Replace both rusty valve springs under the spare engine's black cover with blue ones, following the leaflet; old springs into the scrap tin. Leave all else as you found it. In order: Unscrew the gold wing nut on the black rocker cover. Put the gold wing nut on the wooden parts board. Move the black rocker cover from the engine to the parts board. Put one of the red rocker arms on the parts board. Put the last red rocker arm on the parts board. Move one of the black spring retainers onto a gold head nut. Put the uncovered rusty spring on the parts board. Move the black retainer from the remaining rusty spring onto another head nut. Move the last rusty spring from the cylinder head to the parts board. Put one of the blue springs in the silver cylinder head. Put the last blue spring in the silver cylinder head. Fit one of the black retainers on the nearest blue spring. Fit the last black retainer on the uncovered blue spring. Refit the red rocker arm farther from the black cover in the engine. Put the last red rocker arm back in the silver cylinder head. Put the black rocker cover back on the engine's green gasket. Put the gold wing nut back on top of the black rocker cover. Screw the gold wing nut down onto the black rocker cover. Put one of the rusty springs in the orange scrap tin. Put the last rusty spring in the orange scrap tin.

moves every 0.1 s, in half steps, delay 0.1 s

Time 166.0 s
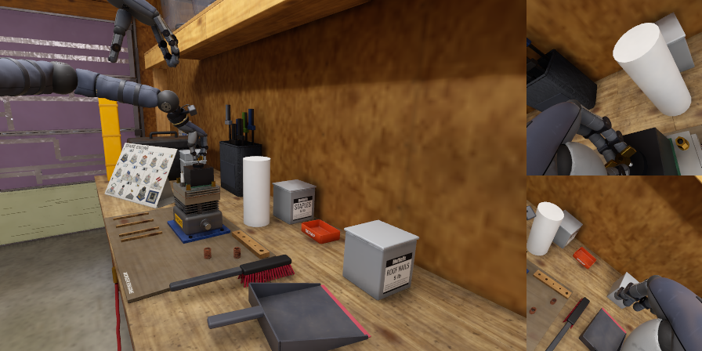C513 R433477421500600500585500553096t515488623i521606624m504606625r487607622l472604602e455439339 L437547525500600500439500421006t515465624i524442626m506446625r490458556l478458551e345482486

L500506500t501489497i498509497r500499500
L501506498
hold
hold
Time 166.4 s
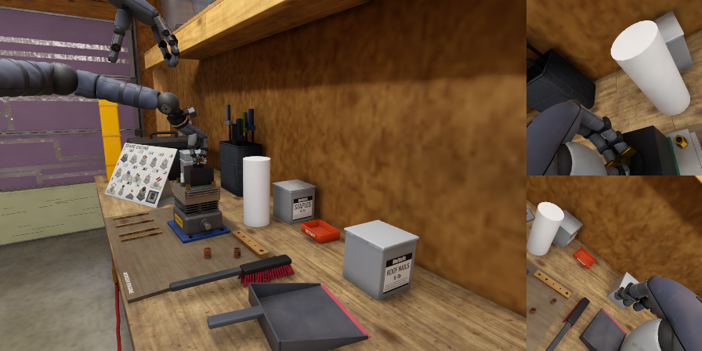C513 R433477421500600500585500553096t515488623i521606624m504606625r487607622l472604602e455439339 L437549525500600500438500422006t514466625i524443625m506446625r490457556l478458551e345483486

hold
Lt501494498i499504498m500502499
L501498498t501500500i500500501m500501500
L500496500t500501500i500498500m500498500
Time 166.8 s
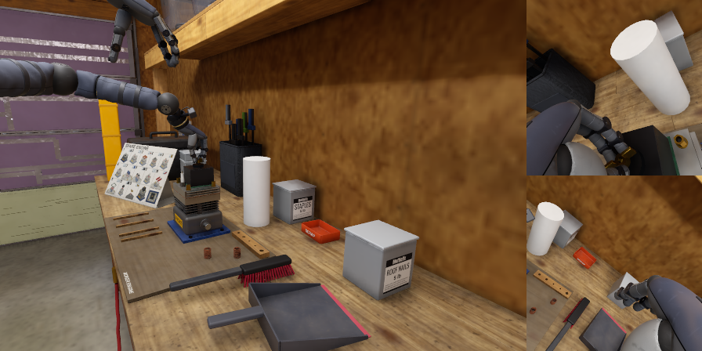C513 R433477421500600500585500553096t515488623i521606624m504606625r487607622l472604602e455439339 L437549525500600500438500422007t514466625i524442625m506446625r490457556l478458551e345483486

L501496498t500503500i500497500m500497500
Lt500504500i500496499m500496500
L501500498t500507500i500493500m500489500r500501502l500501501
L499502504t500513500i500486500m500483500r500500504l501503503
